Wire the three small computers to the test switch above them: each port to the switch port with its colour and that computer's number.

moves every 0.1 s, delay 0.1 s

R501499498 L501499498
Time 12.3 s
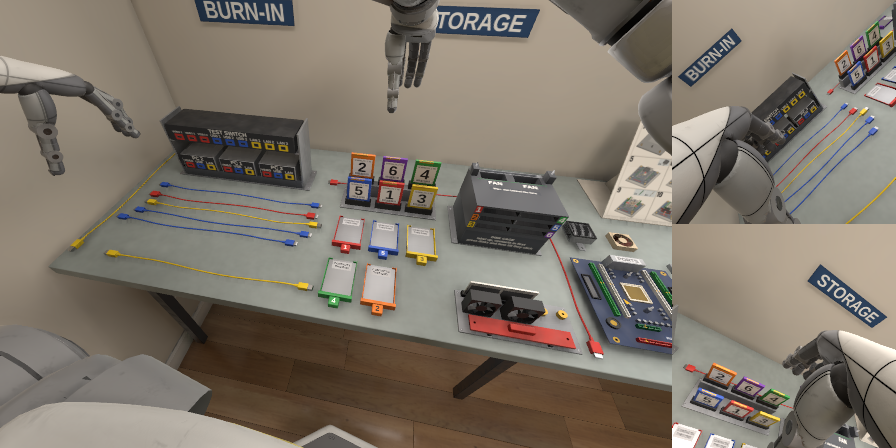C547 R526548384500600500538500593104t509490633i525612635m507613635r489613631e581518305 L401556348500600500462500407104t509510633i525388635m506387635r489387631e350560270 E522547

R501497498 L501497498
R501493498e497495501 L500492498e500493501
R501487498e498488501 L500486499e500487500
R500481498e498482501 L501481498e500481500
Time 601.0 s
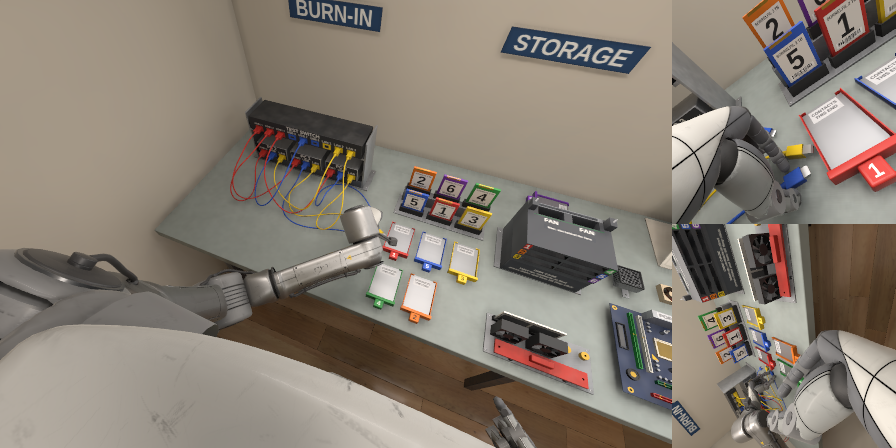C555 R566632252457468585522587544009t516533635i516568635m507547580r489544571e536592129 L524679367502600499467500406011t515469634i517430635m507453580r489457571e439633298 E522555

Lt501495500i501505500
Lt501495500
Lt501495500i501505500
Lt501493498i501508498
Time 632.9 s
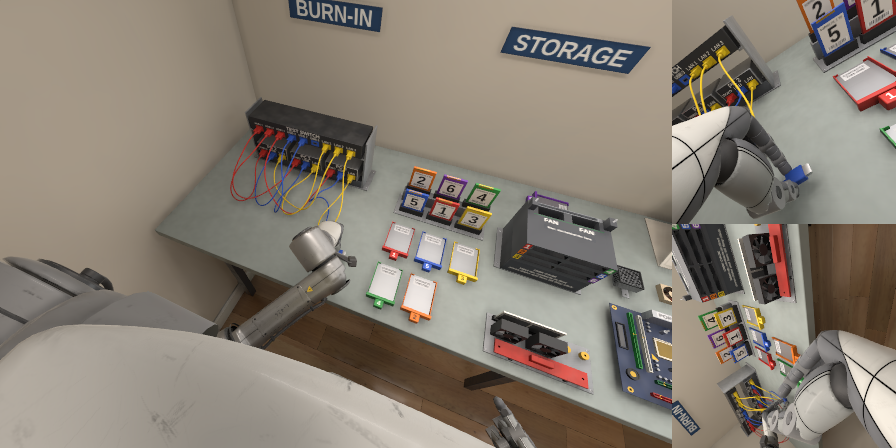C555 R566632252457468585522587544009t516533635i516568635m507547580r489544571e536592129 L495672349505600502482503402002t517462634i517436635m507452568r489454560e426640263 E522555

L468495491500482500500t504464482
L469494494500482499500t505464482e497499482
L469494496500481498500t505464482e494498488
L469494499500481498500t505464482e492498493
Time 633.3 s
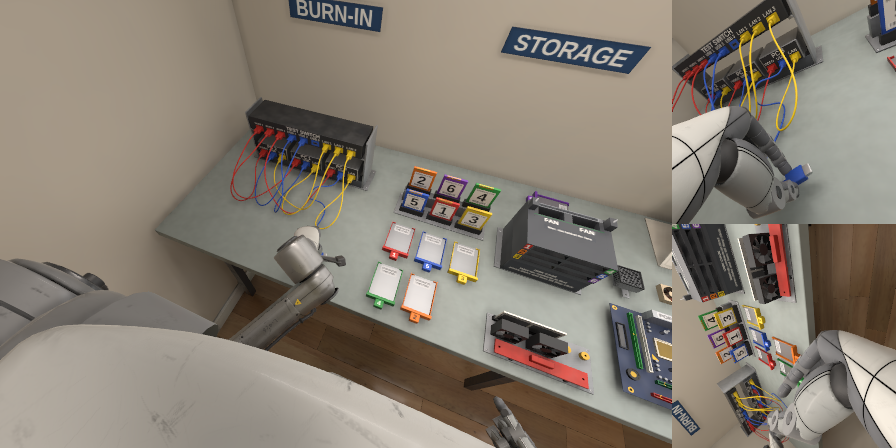C555 R566632252457468585522587544009t516533635i516568635m507547580r489544571e537592129 L481670346506600504510503401002t517462634i517436635m507452568r489454560e423639255 E522555

L470493501500482498500t505464482e497499493
L472493502500484498500t505464482e501500492
L478494502500488499500t505464482
L488496501500493500500t505464482
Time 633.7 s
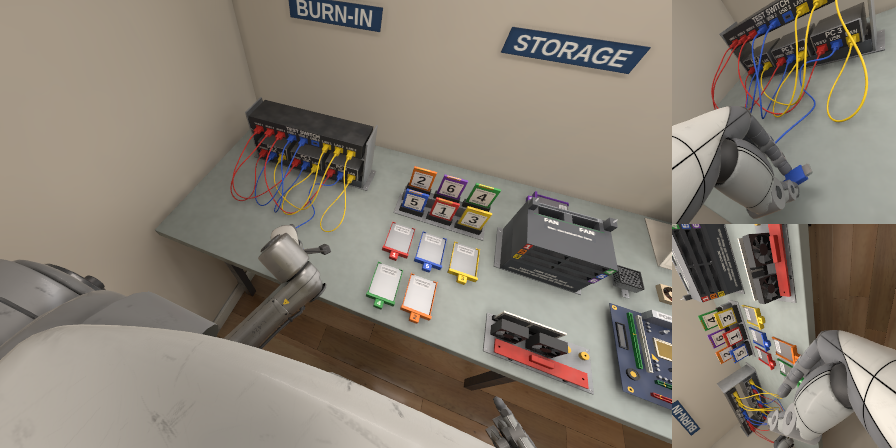C555 R566632252457468585522587544009t516533635i516568635m507547580r489544571e537592129 L468667346509599506536503407002t517462634i517436635m507452568r489454560e421639251 E522555

Lt505464482
Lt505464482
Lt505464482
Lt505464482
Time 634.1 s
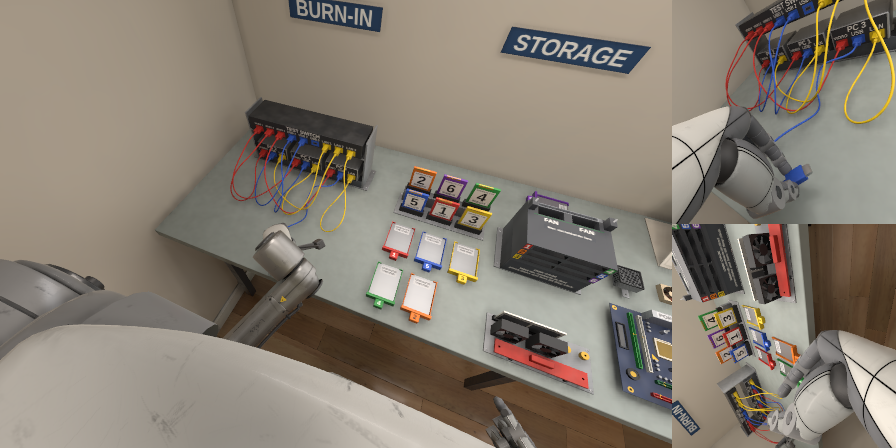C555 R566632252457468585522587544009t516533635i516568635m507547580r489544571e536592129 L465666346508599507542503409002t517462634i517436635m507452568r489454560e422639250 E522555

Lt505464482
L500500501t505464482
Lt505464482
L500500501t505464482
Lt505464482
Lt505464482
Lt505464482
L498497503501498499500t505464482
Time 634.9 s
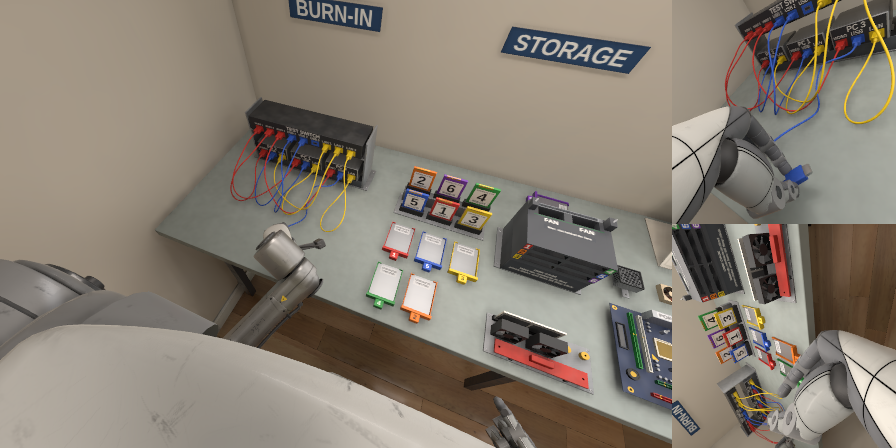C555 R566632252457468585522587544009t516533635i516568635m507547580r489544571e536592129 L465666346508599507542503409002t517462634i517436635m507452568r489454560e422639251 E522555

L496490508501495499500t505464482e500500509
L494483513501492498500t505464482e497500522
L491478518501488498500t505464482e503502526
L490475522501485497500t505464482e515503527
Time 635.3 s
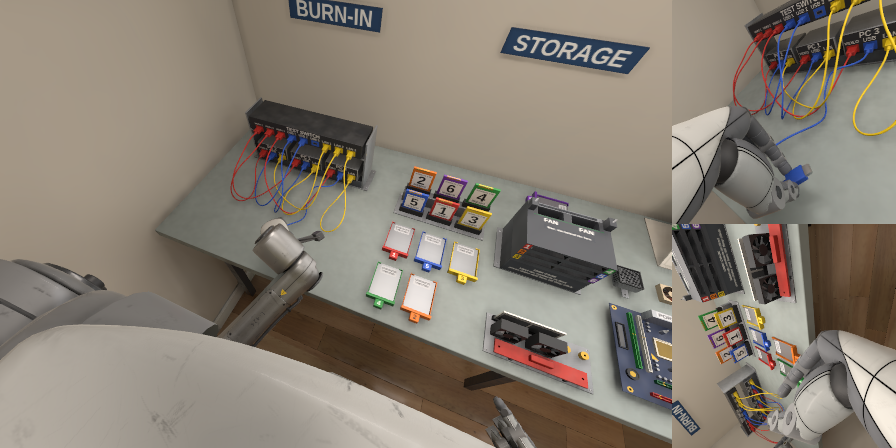C555 R566632252457468585522587544009t516533635i516568635m507547580r489544571e536592129 L464662350510599509548503413002t517462634i517436635m507452568r489454560e422639255 E522555

L491473524502483497500t505464482e519502529
L493473525502482497500t505464482e511499537
L494474527502483498500t505464482e511498541
L496476533502483499500t505464482e521497544
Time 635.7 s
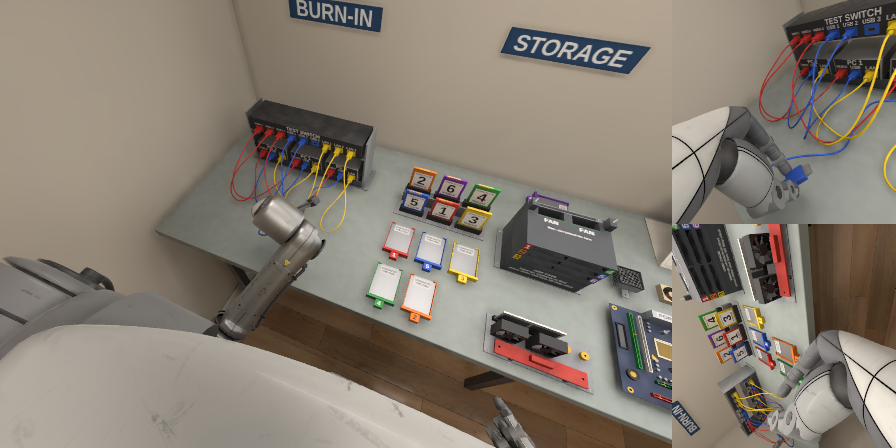C555 R566632252457468585522587544009t516533635i516568635m507547580r489544571e536592129 L460651360512598514569502427002t517462634i517436635m507452568r489454560e427640269 E522555

L500478540500484500500t505464482e528493549
L505482545499485502500t505464482e531488553
L510488547498486502500t505464482e532484553
L513493546497487502500t505464482e530481549
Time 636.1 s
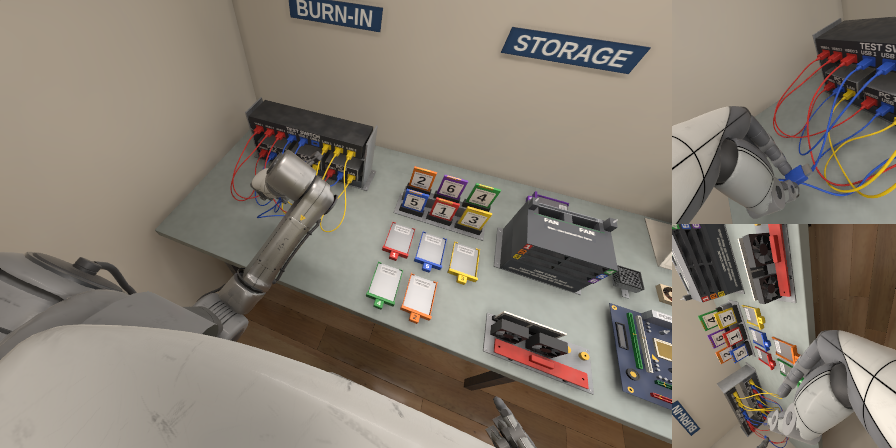C555 R566632252457468585522587544009t516533635i516568635m507547580r489544571e537592128 L460641377508598517584502446002t517462634i517436635m507452568r489454560e438636290 E522555

L514496543497489502500t505464482e528479544
L513499539496492503500t505464482e524478539
L512501535495496503500t505464482
L511502530495499502500t505464482
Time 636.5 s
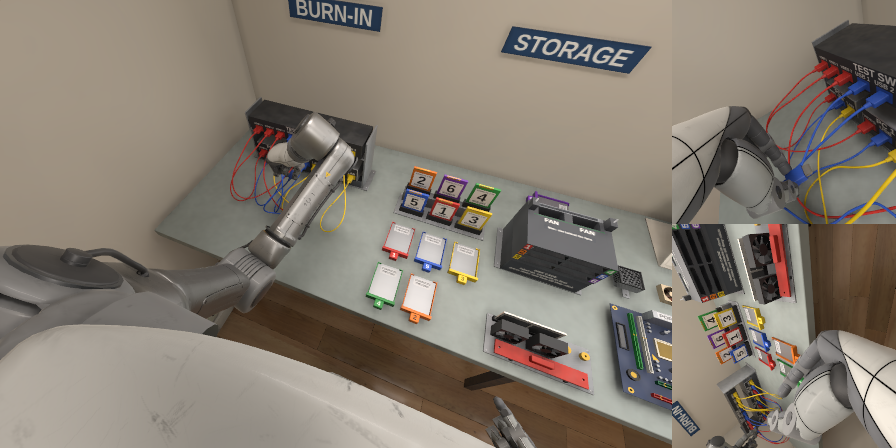C555 R566632252457469585522587543009t516533635i516568635m507547580r489544571e536592128 L465640396502599511592502461002t517462634i517436635m507452568r489454560e451627310 E522555

L510503525496499502500t505464482
L508503520497499502500t505464482
L507503516498500501500t505464482
L504502510t505464482
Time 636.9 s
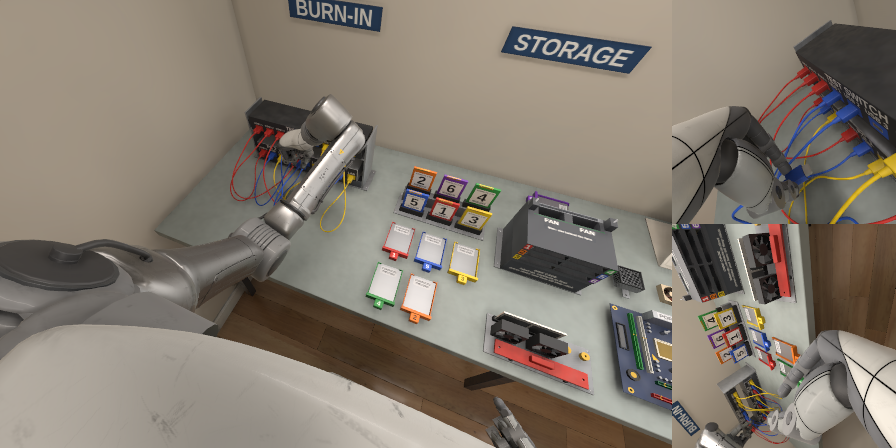C555 R566632252457468585522587544009t516533635i516568635m507547580r489544571e536592128 L469641408499600504593503464002t517462634i517436635m507452568r489454560e458618321 E522555

L501500504500500500500t505464482
Lt505464482
Lt505464482
L500500499t505464482
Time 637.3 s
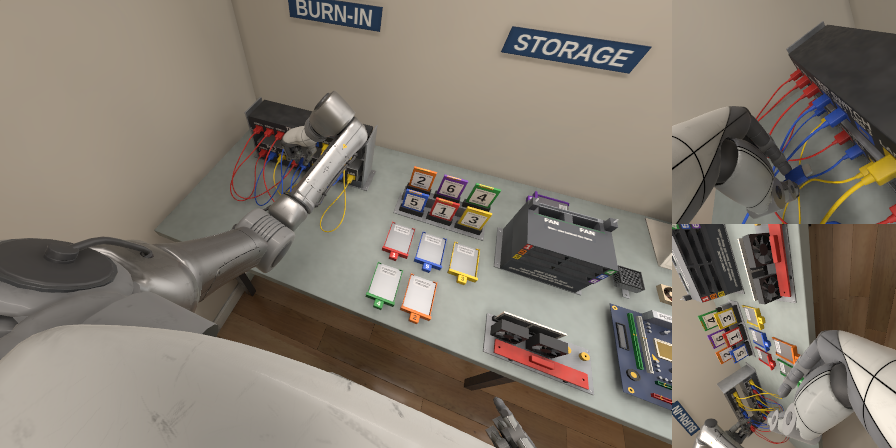C555 R566632252457468585522587544009t516533635i516568635m507547580r489544571e536592128 L471642411498600502593503464002t517462634i517436635m507452568r489454560e460616323 E522555

Lt505464482
Lt505464482
Lt505464482
Lt505464482
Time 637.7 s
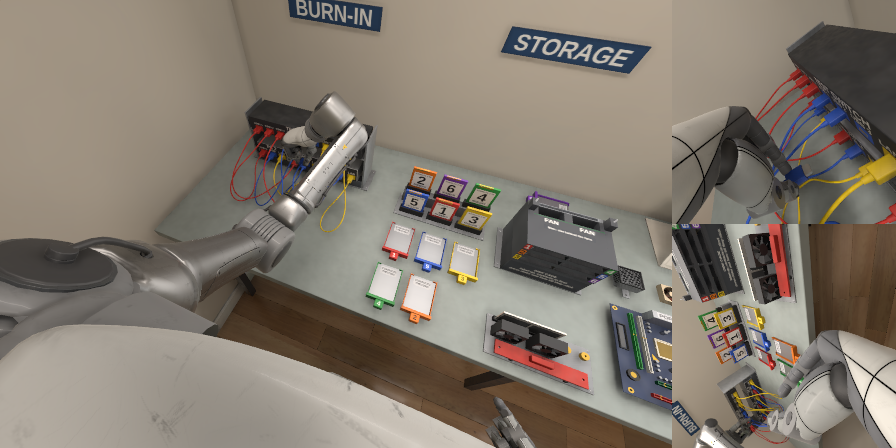C555 R566632252457468585522587544009t516533635i516568635m507547580r489544571e536592128 L471642411498600503593503464002t517462634i517436635m507452568r489454560e460616323 E522555

Lt505464482
Lt505464482
L503499508501500501500t505464482
L508499521501500502500t505464482
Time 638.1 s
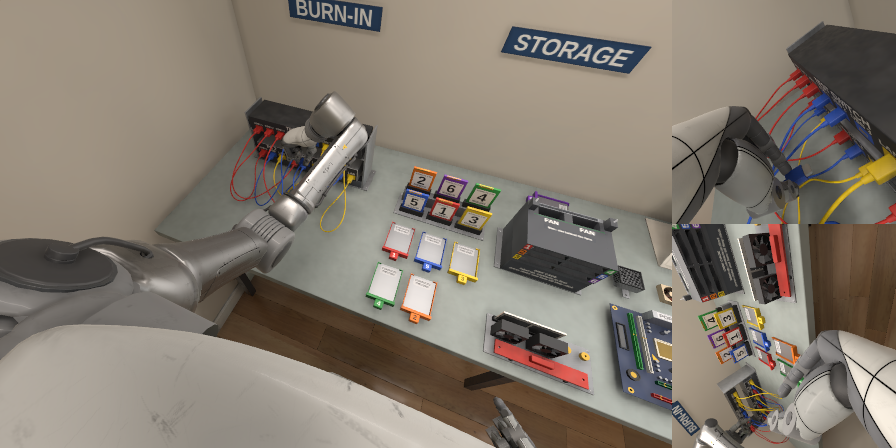C555 R566632252457468585522587544009t516533635i516568635m507547580r489544571e536592128 L471642411498600503593503464002t517462634i517436635m507452568r489454560e460616323 E522555

L512498529501500503500t505464482
L512498529502499503500t505464482
L509498523t505464482
L506498516t505464482
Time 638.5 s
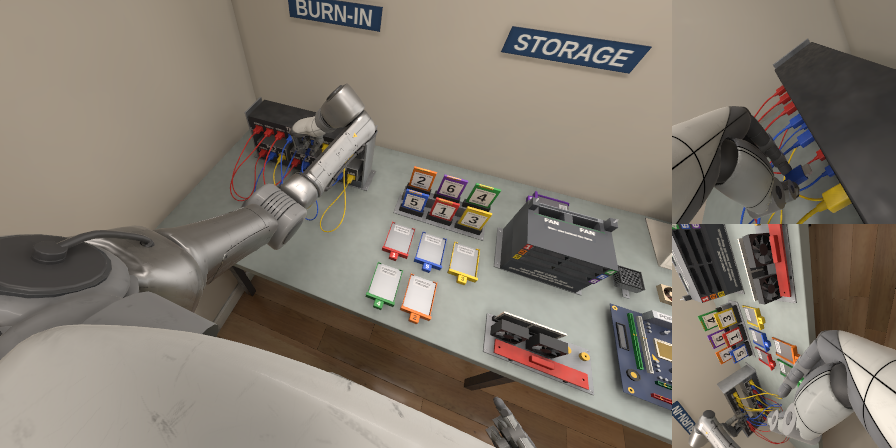C555 R566632252457468585522587543009t516533635i516568635m507547580r489544571e536592128 L475642423494600504593507465002t517462634i517436635m507452568r489454560e466606331 E522555

L503498509t505464482
Lt505464482
L500499500t505464482
Lt505464482
Lt505464482
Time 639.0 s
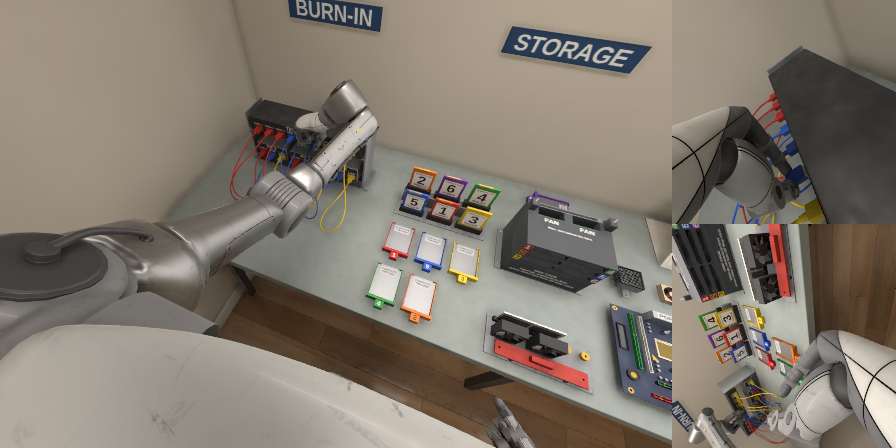C555 R566632252457468585522587544009t516533635i516568635m507547580r489544571e536592128 L477642427494600505593507465002t517462634i517436635m507452568r489454560e469601335 E522555

L500499500t505464482
L500499501t505464482
L501499501t505464482
L501499501t505464482
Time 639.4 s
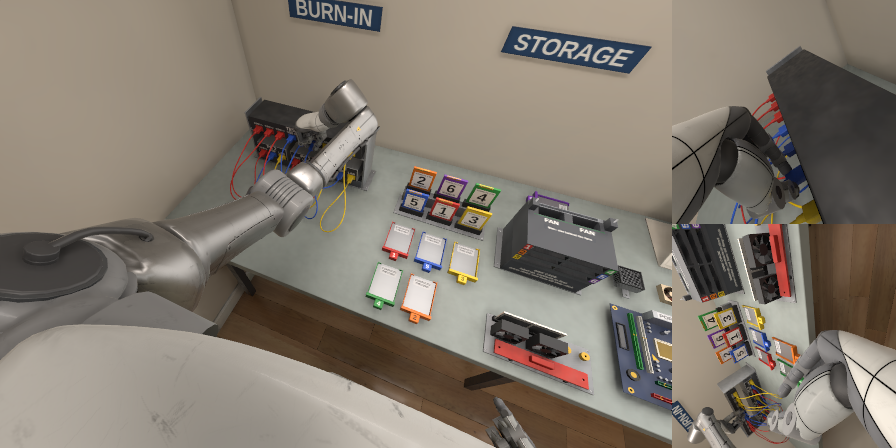C555 R566632252457468585522587544009t516533635i516568635m507547580r489544571e536592128 L477642427494600505593507465002t517462634i517436635m507452568r489454560e469601335 E522555

L501499502t505464482
L501499503t505464482
L502499504t505464482
L502500505t505464482
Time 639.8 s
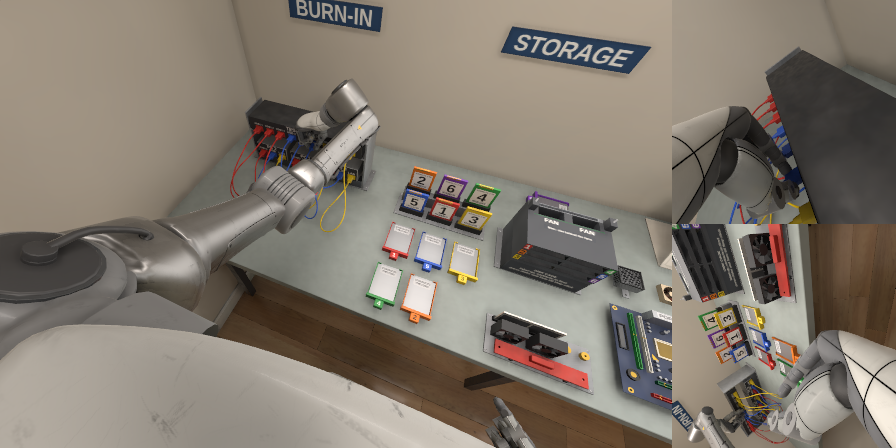C555 R566632252457468585522587544009t516533635i516568635m507547580r489544571e536592128 L478642429494600505593507465002t517462634i517436635m507452568r489454560e471599336 E522555

L502500505t505464482
L502500506t505464482
L503500507t505464482
L503499508t505464482
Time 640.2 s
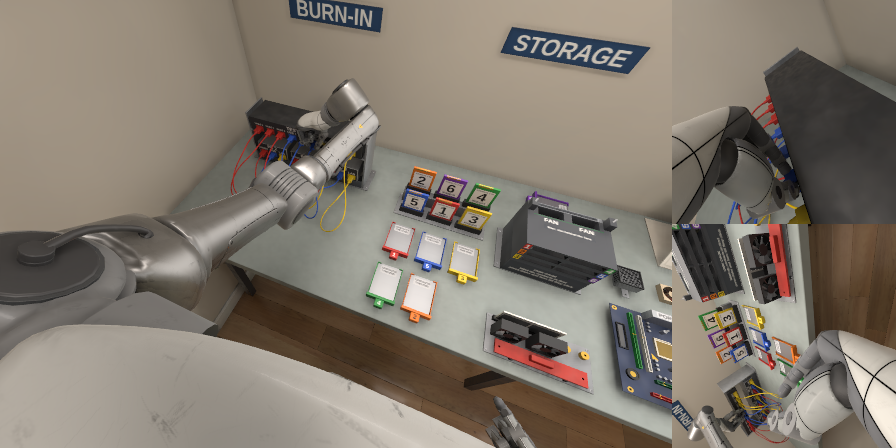C555 R566632252457468585522587544009t516533635i516568635m507547580r489544571e537592129 L478642430494600504593507465002t517462634i517436635m507452568r489454560e472597338 E522555

L503500506t505464482
Lt505464482
Lt504465482
Lt504465482
Lt504468485i507533483
L501500502t502485495i503516494
